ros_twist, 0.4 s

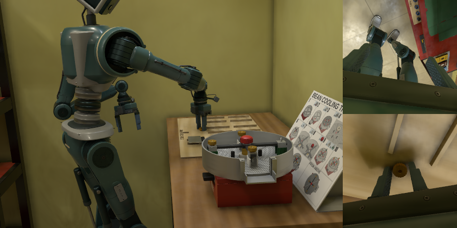R 530 -26 24, 0 -1 -100, 0 -100 1, 34. L 227 156 37, 0 -24 -97, 44 -87 22, 110. Base. Camera -527 -1516 549, 50 83 -24, 85 -52 -5

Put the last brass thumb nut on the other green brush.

right_twist: {linear: {x: 0.001, y: 0.000, z: -0.001}, angular: {x: 0.00, y: 0.01, z: 0.00}}
right_gripper: {position: 0.014}
left_twist: {linear: {x: 0.000, y: 0.000, z: 0.000}, angular: {x: 0.00, y: 0.00, z: 0.00}}
left_gripper: {position: 0.110}
cmd_vel: {linear: {x: 0.000, y: 0.000}, angular: {z: 0.000}}
